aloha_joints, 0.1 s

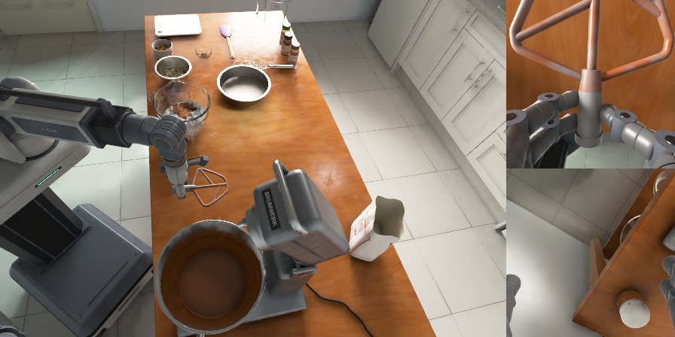R joints -3 103 229 0 -103 -76, 681 -134 183, 0 0 -100, 19 98 0, 126, tips 0 -75 146, 12 74 147, -12 74 147. L joints 17 100 53 0 -100 118, 496 309 121, 1 0 -100, 71 -70 1, 16, tips 0 16 144, 12 -17 146, -12 -17 146. Torso joints 672. Camera 857 20 906, -24 50 -83, 84 54 8
[0.304, 1.752, 0.053, 0.004, -1.747, 2.064, 0.12, 0.000, 0.016, 0.144, 0.012, -0.017, 0.146, -0.012, -0.017, 0.146, -0.056, 1.798, 0.229, 0.001, -1.802, -1.321, 1.00, 0.000, -0.075, 0.146, 0.012, 0.074, 0.147, -0.012, 0.074, 0.147, 0.672]

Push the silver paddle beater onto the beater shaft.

[0.297, 1.866, 0.068, -0.004, -1.865, 2.052, 0.00, 0.000, -0.010, 0.130, 0.012, 0.004, 0.137, -0.012, 0.006, 0.136, -0.056, 1.798, 0.229, 0.001, -1.801, -1.321, 1.00, 0.000, -0.075, 0.146, 0.012, 0.074, 0.147, -0.012, 0.074, 0.147, 0.672]
